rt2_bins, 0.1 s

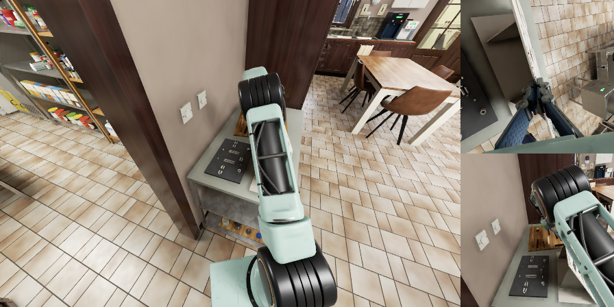R 591 -200 269, -24 -43 -87, -44 -75 49, 2. Base. Camera 1 122 743, 71 -11 -70, -16 -99 0

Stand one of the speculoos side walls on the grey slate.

0 126 125 127 128 128 128 255 128 128 128
